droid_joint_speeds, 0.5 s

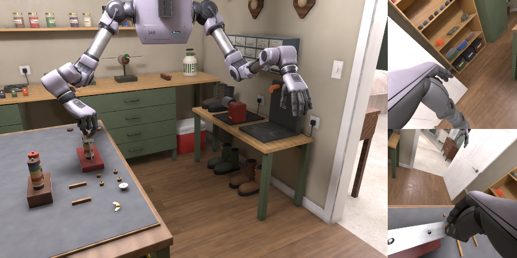R joints 10 33 97 65 -87 -57, 468 -360 172, -1 -1 -100, 43 90 -1, 11, tips 15 32 124, 21 56 125, 5 59 126, -11 40 66, -27 38 60. L joints 24 25 91 25 -78 0, 592 425 254, 0 0 -100, -100 0 0, 96, tips 15 12 123, 26 -105 124, 5 -106 125, -16 -106 122, -40 -102 103. Torso joints 754. Base. Camera 1568 -179 584, -91 20 -36, 21 98 0

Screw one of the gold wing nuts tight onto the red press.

[-0.36, -0.40, 0.44, -1.51, 0.46, 1.95, 1.00, 0.001, 0.022, -0.006, -0.001, -0.009, -0.003, 0.000, -0.009, -0.003, 0.000, 0.000, -0.003, 0.000, 0.000, -0.003, 0.00, 0.00, 0.00, 0.00, 0.00, 0.00, 0.00, 0.000, 0.000, 0.000, 0.000, 0.000, 0.000, 0.000, 0.000, 0.000, 0.000, 0.000, 0.000, 0.000, 0.000, 0.000, 0.000, 0.000, 0.000, 0.000]
